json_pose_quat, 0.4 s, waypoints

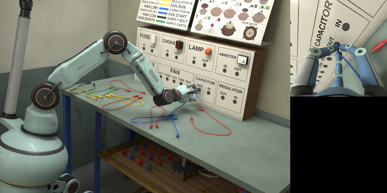R 668 -282 87, 100 1 -7, -7 8 -99, 9, tips 0 -12 146, 11 5 147, -11 7 146. Base. Camera -693 -1259 630, 67 66 -34, 72 -69 7
{"arm": {"position": [0.668, -0.282, 0.087], "rotation": [0.504, -0.497, 0.535, -0.461], "gripper": 0.009, "thumb": [0.000, -0.012, 0.146], "index": [0.011, 0.005, 0.147], "middle": [-0.011, 0.007, 0.146]}, "base": [0.000, 0.000, 0.000]}

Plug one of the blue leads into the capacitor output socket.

{"arm": {"position": [0.668, -0.282, 0.088], "gripper": 0.000, "thumb": [0.000, -0.006, 0.146], "index": [0.004, 0.003, 0.147], "middle": [-0.011, 0.006, 0.146]}}
